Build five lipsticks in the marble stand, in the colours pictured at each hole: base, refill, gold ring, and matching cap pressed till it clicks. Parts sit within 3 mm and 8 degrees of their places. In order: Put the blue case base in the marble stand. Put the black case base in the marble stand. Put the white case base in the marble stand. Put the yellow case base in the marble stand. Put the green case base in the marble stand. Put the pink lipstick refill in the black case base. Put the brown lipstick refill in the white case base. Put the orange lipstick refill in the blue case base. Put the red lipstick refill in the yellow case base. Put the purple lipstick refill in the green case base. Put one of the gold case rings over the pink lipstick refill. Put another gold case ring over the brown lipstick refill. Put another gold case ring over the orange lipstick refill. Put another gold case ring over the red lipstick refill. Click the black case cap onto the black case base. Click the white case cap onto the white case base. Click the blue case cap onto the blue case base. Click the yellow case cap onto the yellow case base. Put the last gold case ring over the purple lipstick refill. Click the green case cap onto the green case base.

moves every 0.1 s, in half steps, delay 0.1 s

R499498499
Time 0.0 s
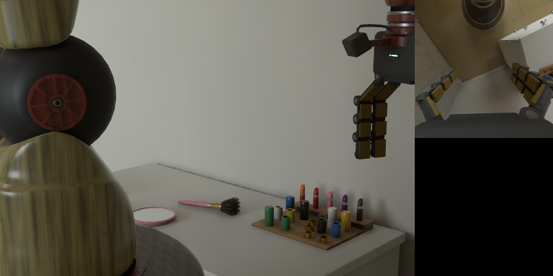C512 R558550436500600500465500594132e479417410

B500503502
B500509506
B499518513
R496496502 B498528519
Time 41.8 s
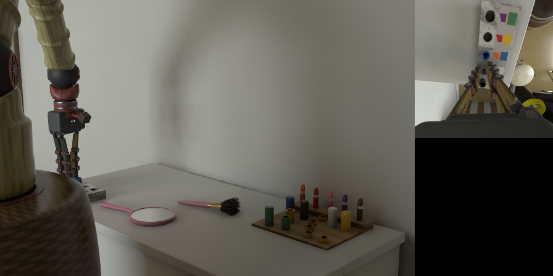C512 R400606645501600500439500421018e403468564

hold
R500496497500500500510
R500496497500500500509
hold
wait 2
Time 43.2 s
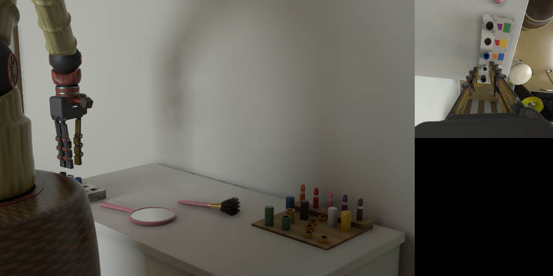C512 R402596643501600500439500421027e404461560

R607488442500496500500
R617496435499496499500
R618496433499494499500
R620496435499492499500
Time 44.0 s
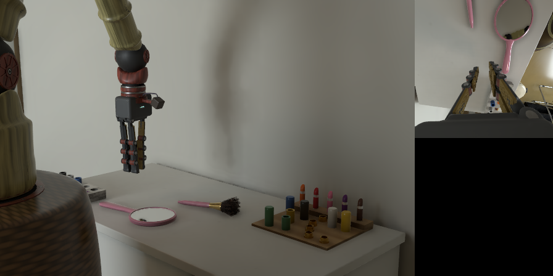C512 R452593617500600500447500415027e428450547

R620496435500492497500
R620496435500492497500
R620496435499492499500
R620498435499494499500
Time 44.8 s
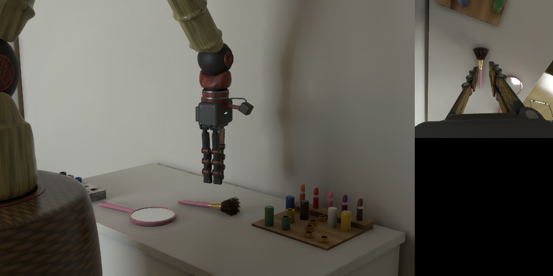C512 R503593590500600500457500410027e455449533

R620496435499494499500
R617498435499494499500
R616498439500496497500
R596508448
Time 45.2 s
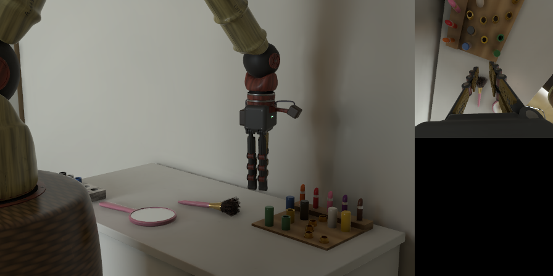C512 R529594577500600500460500408027e468453526

R570520461500498497500
R540526478
R517522491
R503512497
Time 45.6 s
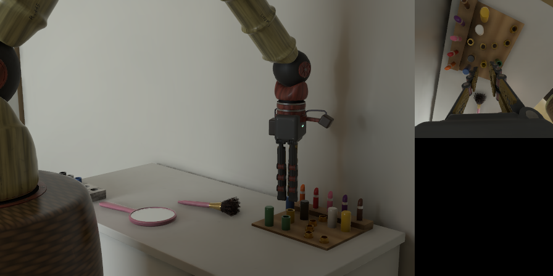C512 R542597570500600500462500408027e477459523

hold
hold
R500496500500500500500
hold
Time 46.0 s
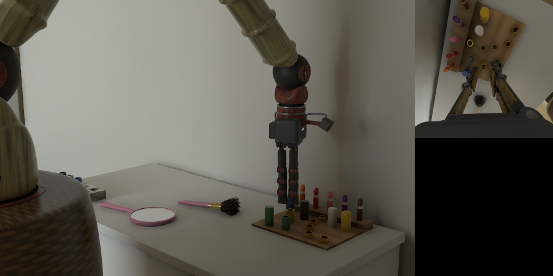C512 R542599570501600500461500408027e478460523

hold
R499506499
R499516499
R499528499
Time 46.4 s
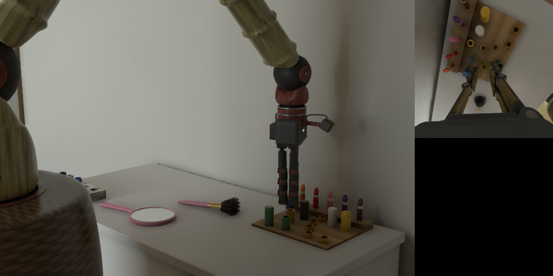C512 R542601570501600500461500408027e478461523

R500534500
R499530499
R499516499
hold
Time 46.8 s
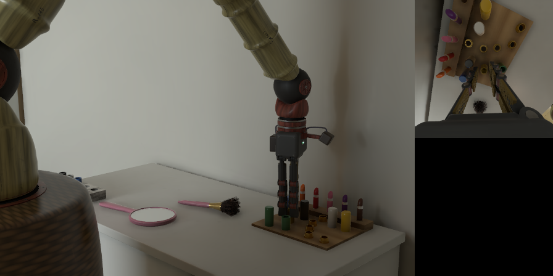C512 R542608570501600499461500408027e480465525

hold
R500496497
hold
hold
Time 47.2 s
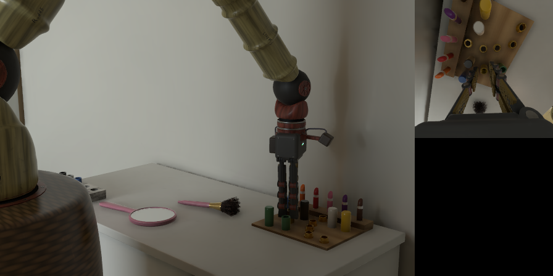C512 R542608570501600500461500408027e480466525

hold
R499496499500500500481
hold
hold
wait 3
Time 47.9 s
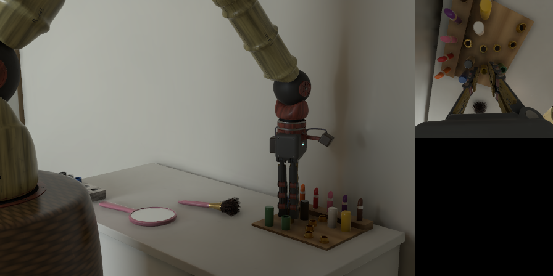C512 R542608570501600499461500408022e480466525

hold
hold
R499490499
R499478499
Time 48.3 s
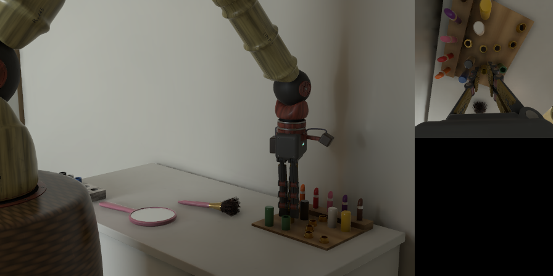C512 R542608570501600499461500408018e480466525

R494460500
R485444505
R461440515500502500500
R430448530
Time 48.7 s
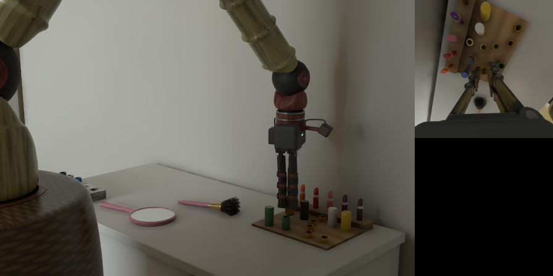C512 R541601571501600500461500408018e477461524

R402466545500504500500
R388482551499506501500
R381492553500506503500
R381496555501506501500
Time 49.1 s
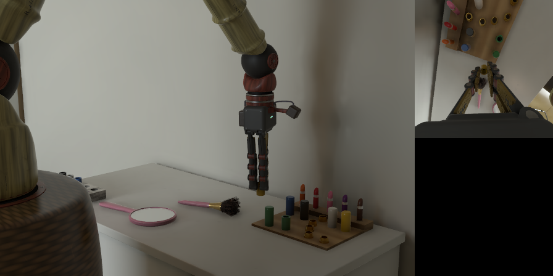C512 R523594579502600499459500409018e466452527

R383496554501508501500
R381498553500508503500
R383496554500508503500
R383496554501510501500
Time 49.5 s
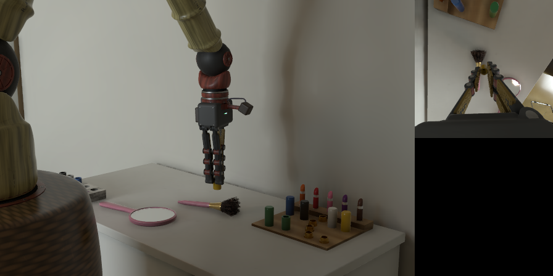C512 R498593591502600499454500411018e453448533

R381498553501510501500
R381498553503508503500
R381498555503508503500
R383496554500510503500
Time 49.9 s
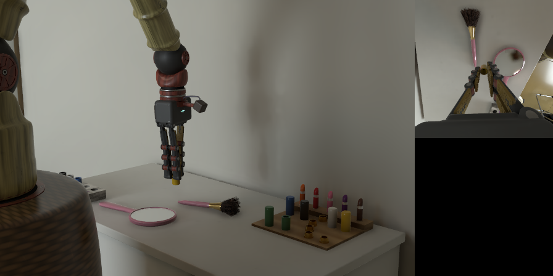C512 R472593602502600499448500414018e440447539

R381496553500508503500
R381496555501508501500
R381498555501508501500
R381498553501506501500
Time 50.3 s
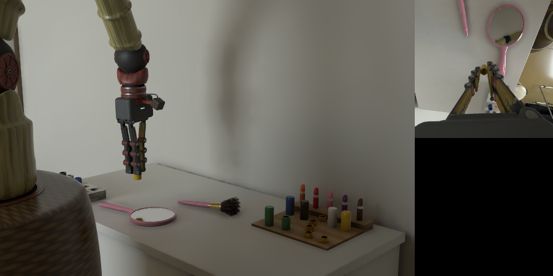C512 R447593614502600499443500418018e427448545

R385502551503506503500
R392508550
R412518541500504503500
R437526529
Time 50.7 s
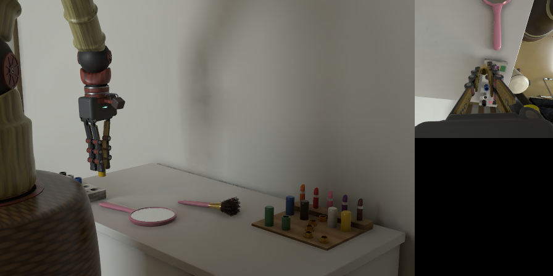C512 R423595625502600500439501420018e414451551

R462528517
R486520506
R497510500
hold
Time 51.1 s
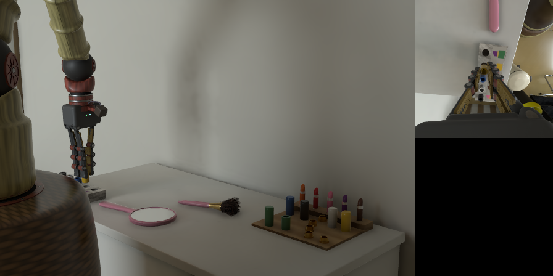C512 R414600630501600499439500421018e410457556

hold
hold
R500498497
R500502497
R498506496500502500500
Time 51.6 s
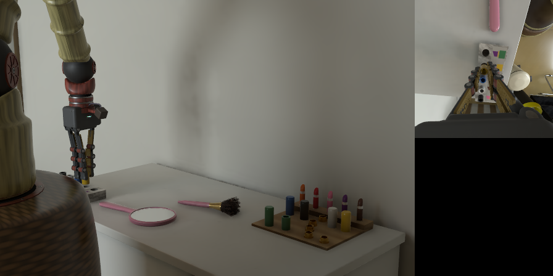C512 R414601630501600499439500421018e410457556

R500506497500506500500
R500504497500512500500
R500502497501518501500
R500502497501524501500
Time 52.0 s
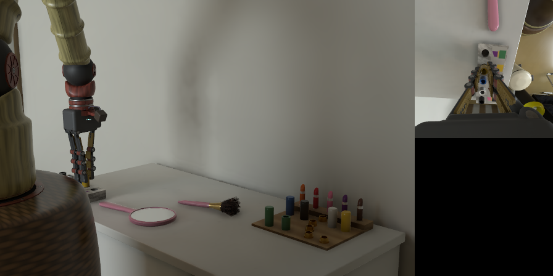C512 R414603630501600499435500424018e410458557

R500504497501526499500
R500508497500526500500
R499508499500524500500
R501506499500518500500
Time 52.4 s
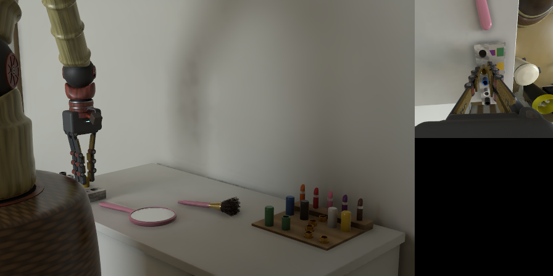C512 R414605630501600499423500437018e410459557

R500506497500510500500
R500504497
hold
hold
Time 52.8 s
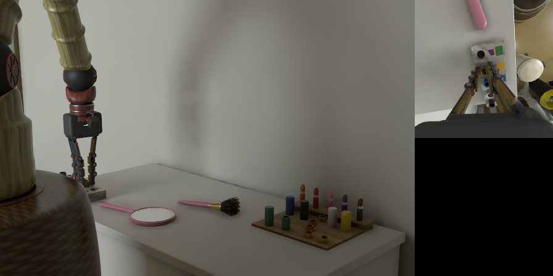C512 R414606630500600499417500444018e410460558

R500498497500500500510
R500498497500500500509
hold
hold
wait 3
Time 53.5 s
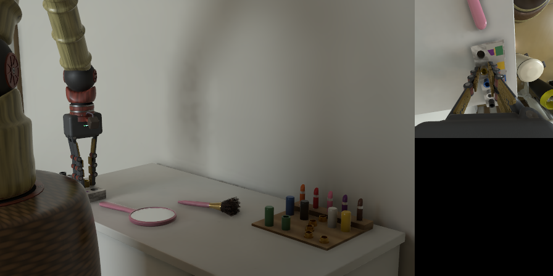C512 R414607630500600499417500444022e410461558

hold
R500488497
R499476499
R503460497
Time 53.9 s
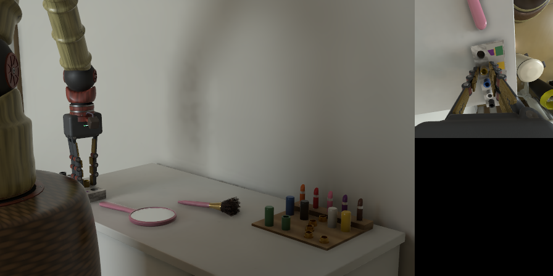C512 R414607630500600499417500444027e410460558

R507446493
R525446482
R553456467500498500500
R584472450
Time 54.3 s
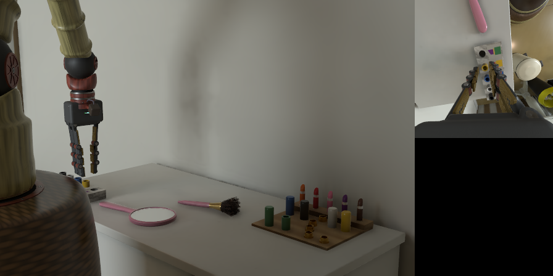C512 R416597629501600499417500444027e411454553

R603484438500496500500
R613492431
R616496430499496499500
R616496430499496499500
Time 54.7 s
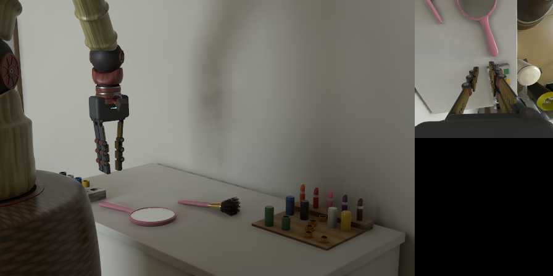C512 R436593617500600500419500442027e422448546

R614498432500496497500
R617496432500494497500
R617496432500494497500
R617496432499494499500
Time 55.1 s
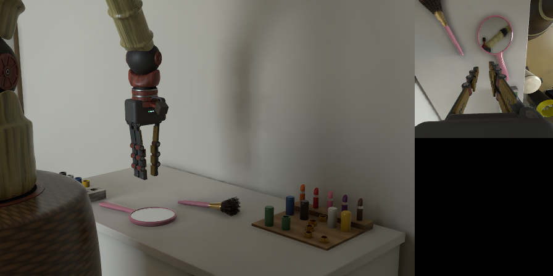C512 R461594603500600500421500439027e434445539

R616498430499494499500
R616498430
R616498430500496497500
R617496432500494497500
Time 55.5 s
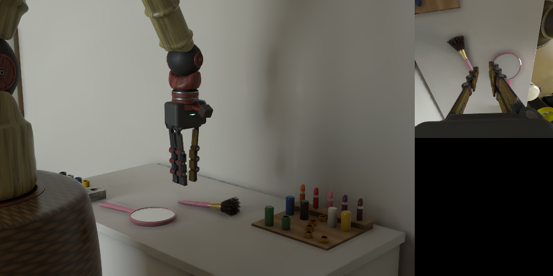C512 R482593591500600500423499436027e447445531

R618496430500494497500
R618496430
R617498432499496499500
R614500432499496499500
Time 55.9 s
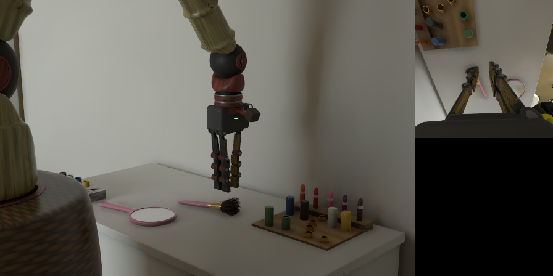C512 R510593575500600500425500434027e460447524

R610502436500496497500
R593508445
R568520460
R540524475
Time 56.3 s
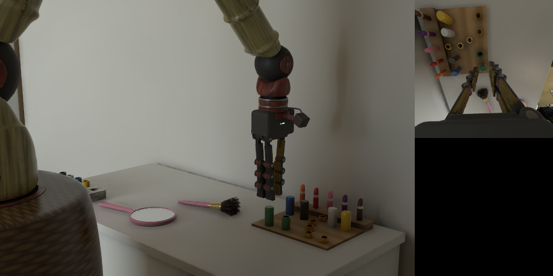C512 R533595562500600500427500432027e472451518

R518520490
R503512497
hold
R497498500499500499500
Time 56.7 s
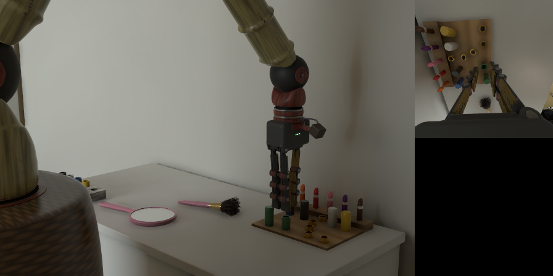C512 R538599559500600500427500432027e476455517

hold
hold
R501506499
R500516497
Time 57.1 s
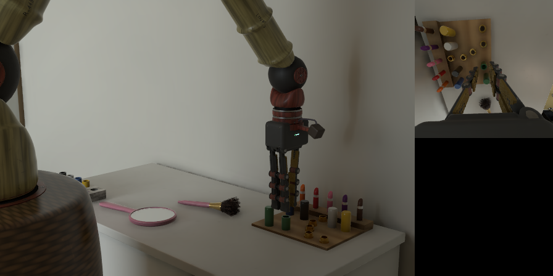C512 R538600559501600499427500432027e476456518

R499528499
R499534499
R499528499
R499516499
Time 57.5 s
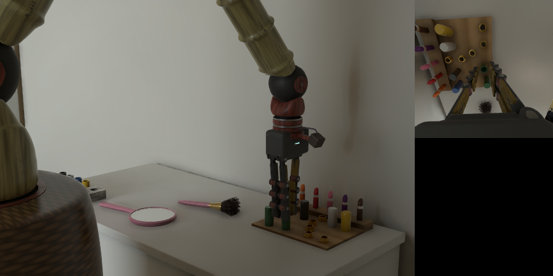C512 R538605559501600499427500432027e478459519

hold
hold
hold
hold
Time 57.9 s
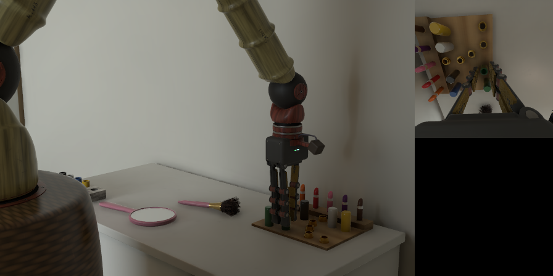C512 R538608559501600499427500432027e479461519

R499498499500500500481
hold
hold
hold
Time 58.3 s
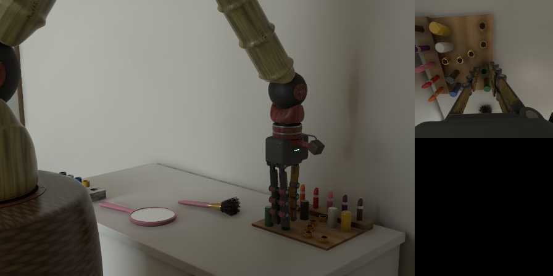C512 R538608559501600499427500432026e479461520

hold
hold
hold
hold
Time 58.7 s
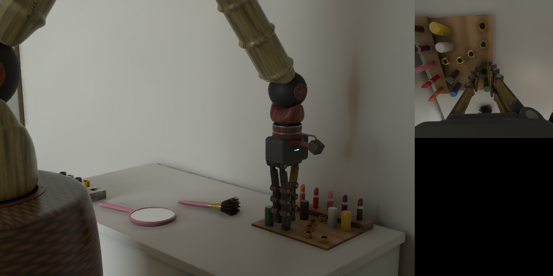C512 R538608559501600499427500432018e479461520

R499494499
R499482499
R499466499
R494446500
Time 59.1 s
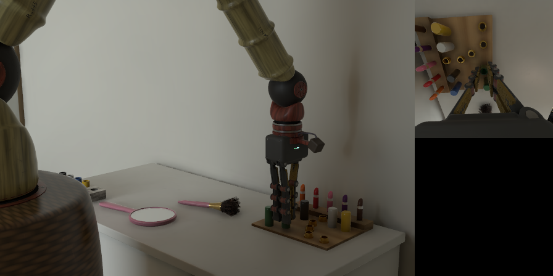C512 R538606559501600499427500432018e478460519

R485434505
R461440521500498500500
R432460534
R404482552500498500500
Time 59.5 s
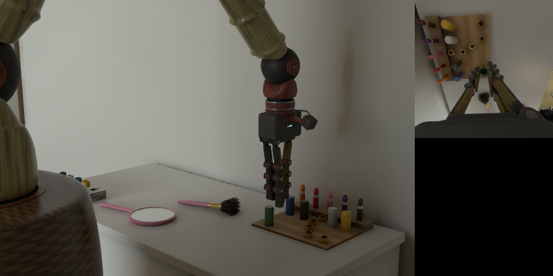C512 R533594562501600500428501431018e472452518

R386492562500496500500
R377498565500496503500
R374498566500494503500
R377498565501494501500
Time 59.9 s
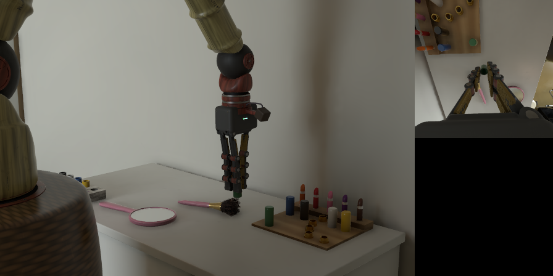C512 R509593575502600499429500429018e460447524

R377496565501494501500
R379496564502494504500
R379498564502494504500
R377498565
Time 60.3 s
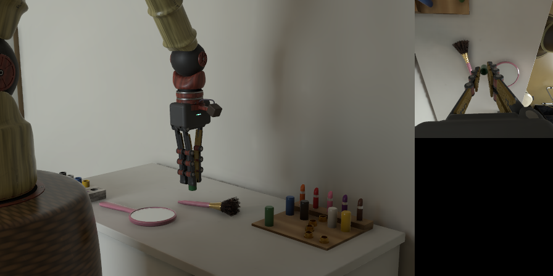C512 R486593587502600499432500426018e447444531

R376498564501494501500
R376496564501494501500
R377496565501494501500
R377496565
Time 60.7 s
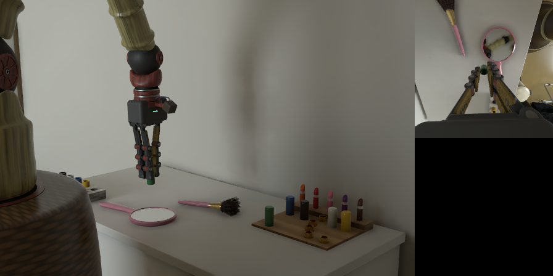C512 R457593603502600499436501423018e433444538

R379500564502496504500
R383504562502496504500
R391510559503496503500
R413522545
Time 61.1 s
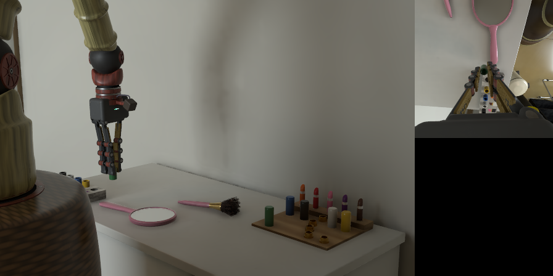C512 R432594616501600499438500421018e420447545

R441530530
R472528515
R490518505
R499506499
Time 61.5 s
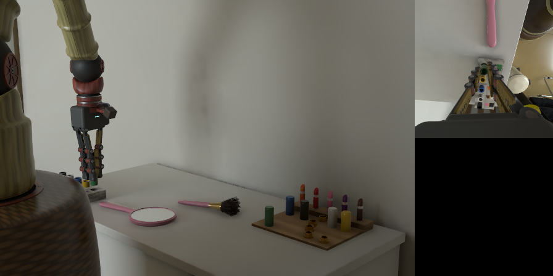C512 R421600622501600500439500421018e414453551

R500500497500500500500
hold
hold
hold
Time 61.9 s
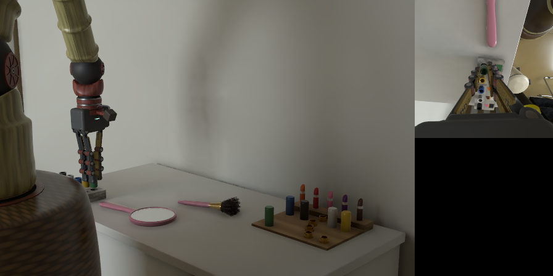C512 R420601622501600500439500421018e414454552

R500500497
R500504497
R500504497500504500500
R500502497500508500500
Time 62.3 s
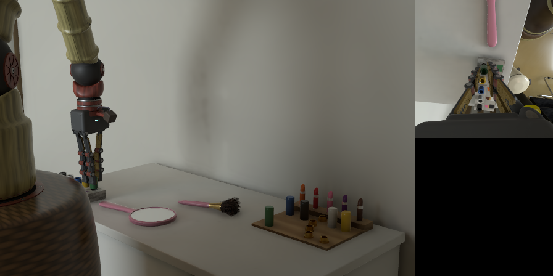C512 R420602623501600500438500421018e414454552

R500502497500516500500
R500504497500522500500
R500504497500524500500
R500504497500524500500
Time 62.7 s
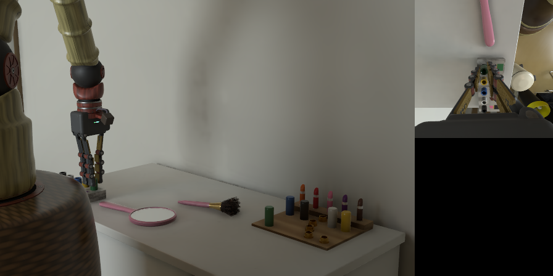C512 R420603623501600499429500430018e414455553

R500506497501526501500
R500506497501524501500
R500506497500514500500
R500506497
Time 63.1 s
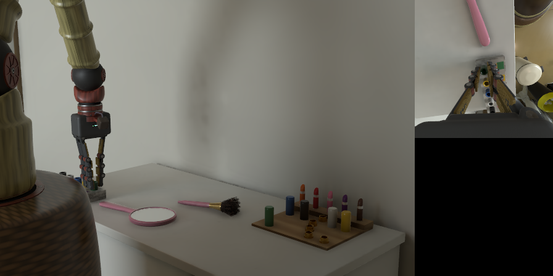C512 R421606622500600499418500443018e414456554

hold
hold
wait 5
R500496497500502500510
R500496497500502500507
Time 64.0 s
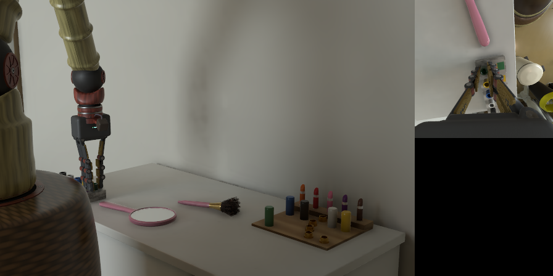C512 R420607622501600499417500444018e414457554

hold
hold
hold
hold
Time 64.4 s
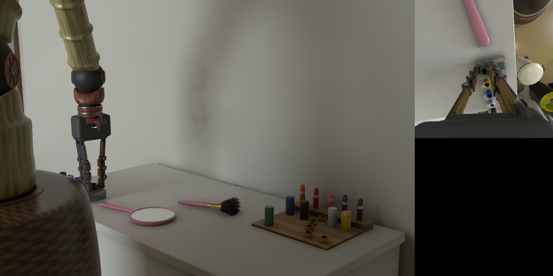C512 R420607622500600499417500444027e414457554

R500490497
R500478497
R504456496
R510434493
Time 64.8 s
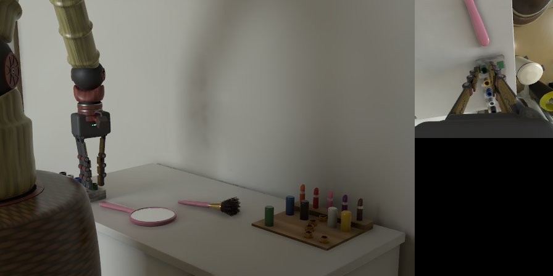C512 R421604622501600499417500444025e414456554

R528426488500498500500
R555432480
R586450471500498500500
R609468466500498500500
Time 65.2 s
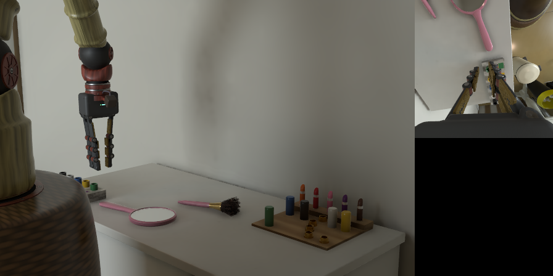C512 R427592620501600499418500443025e417448547

R621484460500496500500
R625494459
R625496459499496499500
R623498457500496497500
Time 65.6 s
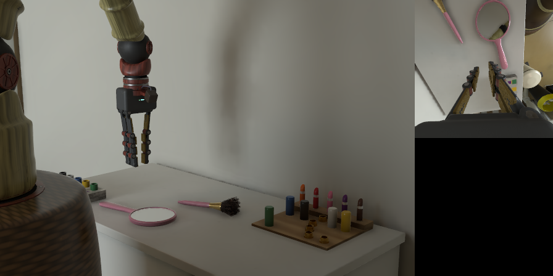C512 R455588612500600500419500442025e429444541

R625496459500496497500
R625498459500494497500
R625496459
R625498459500496497500
